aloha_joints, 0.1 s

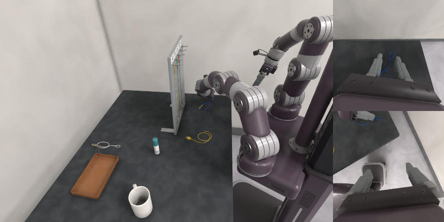R joints 51 -15 -6 148 23 45 106, 242 -312 188, 32 5 -95, 14 -99 -1, 94. L joints -33 33 47 48 63 33 87, 499 -225 41, 15 -67 -72, -97 -22 0, 36. Torso joints 579. Base. Camera -45 766 789, 55 -58 -60, -77 -63 -9
[-0.577, 0.580, 0.828, 0.842, 1.095, 0.573, 1.511, 0.38, 0.883, -0.253, -0.105, 2.580, 0.403, 0.792, 1.858, 1.00, 0.579, 0.000, 0.000, 0.000]

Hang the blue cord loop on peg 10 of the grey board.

[-0.580, 0.583, 0.838, 0.836, 1.109, 0.565, 1.497, 0.38, 0.883, -0.253, -0.104, 2.579, 0.403, 0.792, 1.857, 1.00, 0.579, 0.000, 0.000, 0.000]
